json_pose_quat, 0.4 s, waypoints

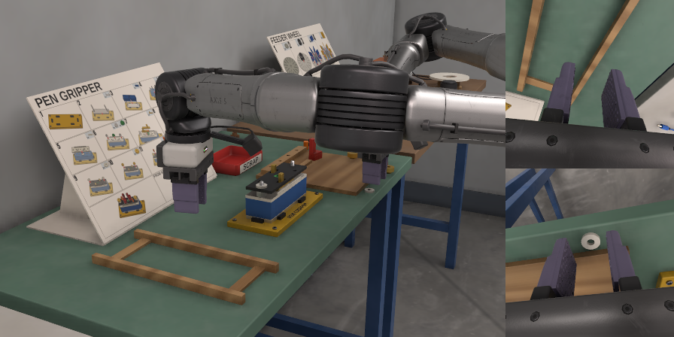R 349 -266 40, 0 0 -100, 31 95 0, 34. L 644 188 138, 0 0 -100, 5 100 0, 31. Base. Camera 379 1118 518, 16 -93 -32, -99 -17 0
{"right": {"position": [0.349, -0.266, 0.040], "rotation": [0.000, -0.157, -0.988, -0.001], "gripper": 0.034}, "left": {"position": [0.644, 0.188, 0.138], "rotation": [0.000, -0.025, -1.000, -0.001], "gripper": 0.031}, "base": [0.000, 0.000, 0.000]}

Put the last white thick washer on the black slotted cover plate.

{"right": {"position": [0.350, -0.267, 0.013], "rotation": [0.000, -0.157, -0.988, 0.000]}, "left": {"position": [0.644, 0.187, 0.138], "rotation": [0.001, -0.025, -1.000, -0.001]}}
